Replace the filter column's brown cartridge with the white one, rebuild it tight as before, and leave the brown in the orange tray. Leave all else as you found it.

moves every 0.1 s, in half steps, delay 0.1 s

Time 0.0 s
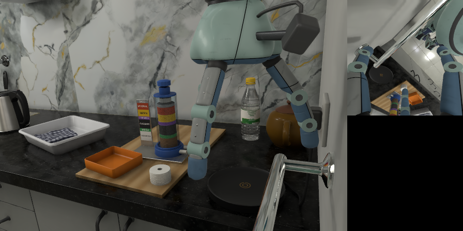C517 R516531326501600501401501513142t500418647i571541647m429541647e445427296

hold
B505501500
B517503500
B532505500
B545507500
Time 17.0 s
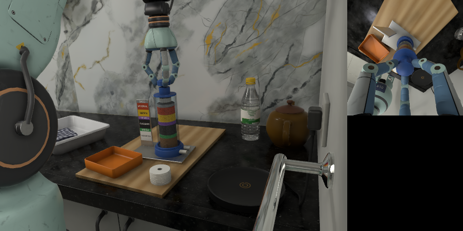C517 R489531451500600500598500478034t500475647i521513647m478512646e462445372

R500498500500396500500
R500498500500394500500
R501498498499394502500t500506498i495495498m507498498
R501498498499396502500
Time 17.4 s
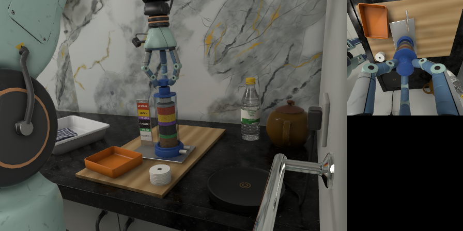C517 R489531451501600500584500555034t500475647i521513647m478512646e462445372

R501498498499396502500
R500498500499396502500
R502498501499396502500
R502498501502398501500
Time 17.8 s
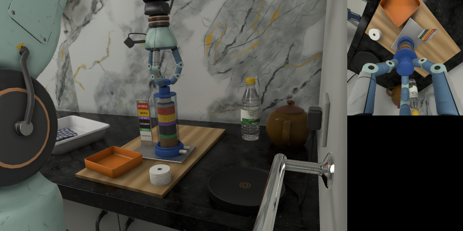C517 R489531451500600499520500598034t500475647i522512647m478512647e462445372

R500498500502396501500
R500498500499396502500i493496497
R500498500499396502500
R500498500500396500500
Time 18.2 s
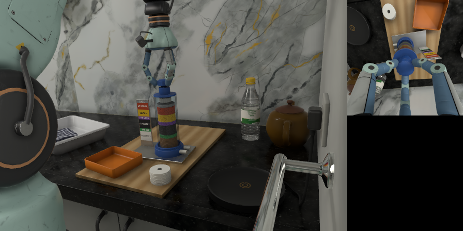C517 R489531451500600500445500583034t500475647i522512647m478512647e462445372

R500498500500396500500
R500498500499394502500
R500498500499396502500
R500498500500396500500
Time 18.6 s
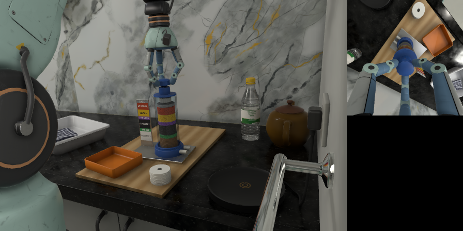C517 R489530451500600499400500510034t500475647i522513647m478512647e462445372

R500498500502394501500
R500498500501394503500
R500498500499396502500
R500498500500398500500m506496497
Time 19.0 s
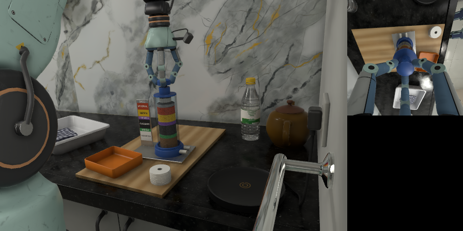C517 R489530451500600500418500443034t500475647i522513647m478513647e462445372

R498498499500418500500
R500498500500462500500
R500498500500490500500
hold
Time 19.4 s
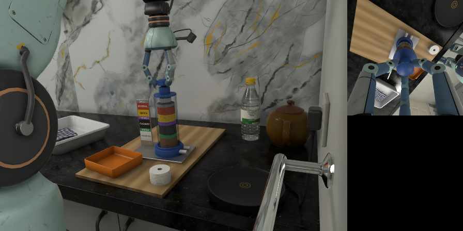C517 R489530451500600500452500412034t500475646i522513647m478512647e462445372

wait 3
R498496499
hold
hold
R500496500500504500500t500504498i496496498m505498498
R500496500500508500500t500501500i498499500m502499500
R500496500500518500500t500499500i501501500m499500500
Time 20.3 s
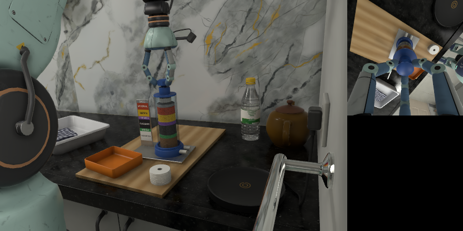C517 R489530451500600500451500413034t500475647i522513647m478512646e462445372

R500498500500530500500t500497500i502502500m497501500
R500500500500562500500t500495500i504503500m495502500
R500500500501592498500t500495500i504503500m495503500
R500500500501606498500m497502500
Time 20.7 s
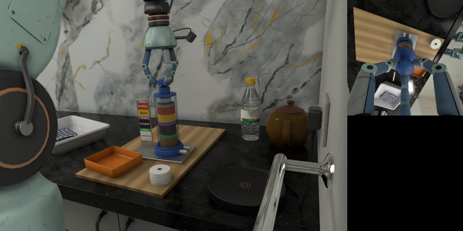C517 R489530451500600500429500430040t500472647i524514647m475513647e462445372

R498500499500608500500t500499500i501500500m499501500
R500500500498610499500
R500500500498608499500
R500500500501608498500
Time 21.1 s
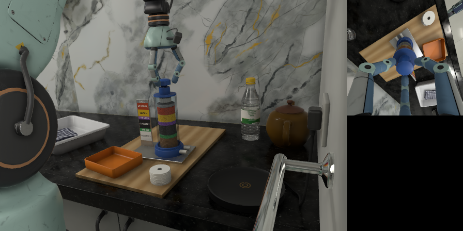C517 R489530451500600500400500504047t500469647i527516647m472515647e462445372

R500500500501610498500
R500500500500610500500
R500500500500608500500
R500500500499608497500
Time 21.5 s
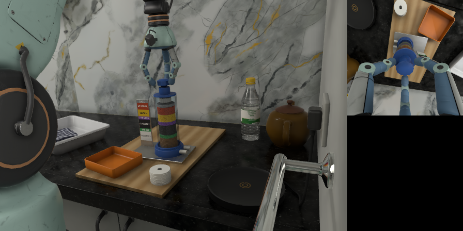C517 R489530451500600500435500576047t500469647i527516647m472515647e462445372

R500500500499608497500
R500500500500608500500
R500500500500610500500
R500500500501608498500
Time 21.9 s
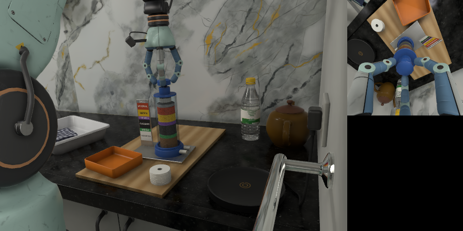C517 R489530451500600500512500599047t500469647i527516647m472515647e462445372

R500500500501610498500
R500500500501608498500
R500500500500608500500
R500500500500608500500
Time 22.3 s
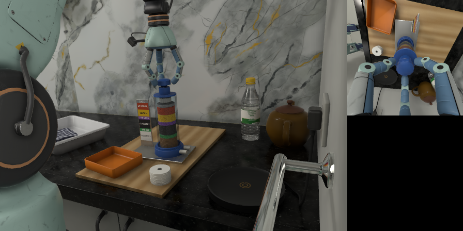C517 R489530451500600500581500558047t500469647i527516647m472515647e462445372

R500500500499610497500
R500500500499610497500
R500500500501608498500
R501500498501608498500
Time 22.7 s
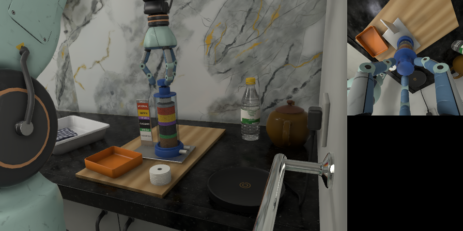C517 R489530451500600499598499480047t500469647i527516647m472515647e462445372

R500500500501610498500
R500500500500610500500
R500500500500608500500
R500500500501608498500
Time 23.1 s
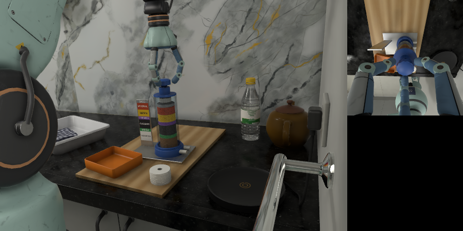C517 R489530451500600500551500414047t500469647i527516647m472515647e462445372

R500500500499602497500
R500500500498562499500
R500500500500522500500
hold
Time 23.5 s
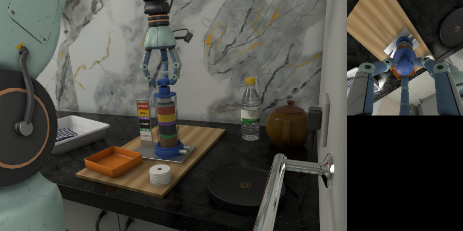C517 R489530451500600499486500401047t500469647i527516647m472515647e462445372

hold
hold
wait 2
R500502500
hold
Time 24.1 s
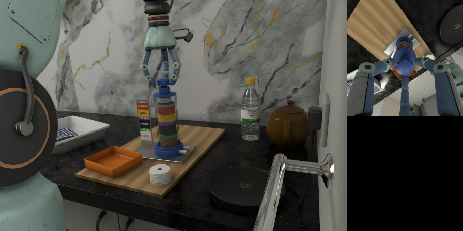C517 R489530451500600500485500401047t500469647i527516647m472515647e462445372

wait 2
Rt500506500i494497500m505498500
hold
Rt500506500m505498500
Rt500501500i494496500m505497500
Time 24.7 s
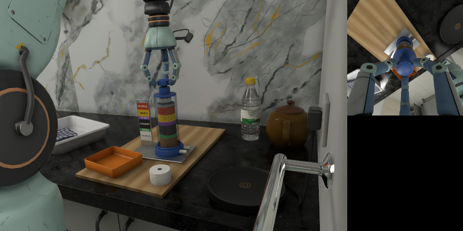C517 R489530451500600500485500401038t500473647i523513647m476514647e462445372

Ri499499499m505497499
Rt500504498i495497497m504498498
Rt500508497i492495496m506496497
Rt500507498i493496497m505497498
R500500500500476500500t500505499i494497498m504498499
R500498500500434500500m504497498
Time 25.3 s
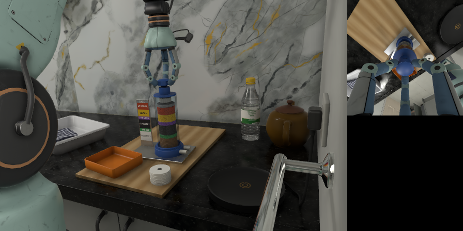C517 R489530451500600500485500401035t500474647i522513647m478513647e462445372

R500500500499406502500i495496498
R500500500499398502500i495495498m505498498
R500498500501396503500t500505498i494494498m506498498
R500498500502394501500t500506498m507498498
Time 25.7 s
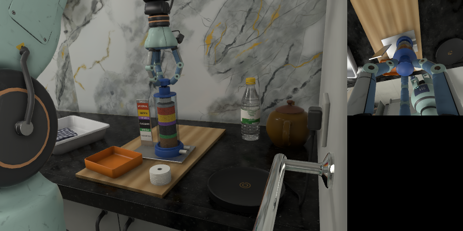C517 R489530451500600499544499410035t500474647i521514647m477512647e462445372

R500500500500396500500i493494497
R498500499499396502500i494494497
R500500500499394502500
R501498498499396502500m507497497
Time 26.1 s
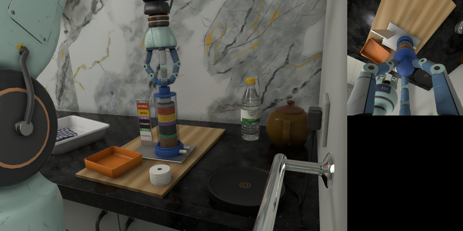C517 R489530451500600500595500469035t500475647i521513647m477513647e462445372

R501498498499396502500
R500500500501396503500
R500498500501396503500
R500498500500396500500
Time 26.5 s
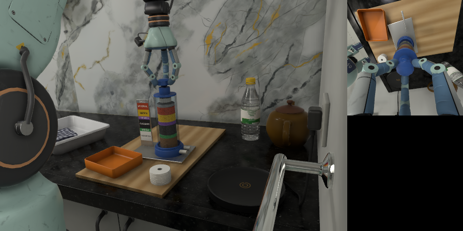C517 R489530451500600500589500546035t500475647i522513647m478512646e462445372

R500500500500396500500
R500498500499394502500
R500498500499396502500i494494497m507498498
R500500500499396502500
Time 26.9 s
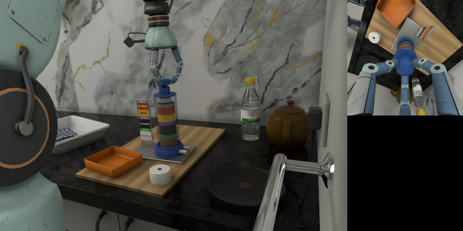C517 R489530451500600500529500596035t500474647i522513647m478512646e462445372

R500498500502396501500
R500498500502396501500
R500498500499396502500
R500498500499396502500
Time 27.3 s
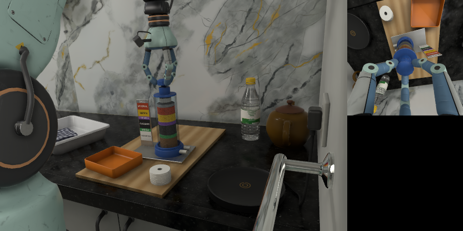C517 R489530451500600500453500588035t500474647i522513647m478513646e462445372

R500500500500396500500
R500498500500396500500
R500498500499396502500
R500500500499396502500
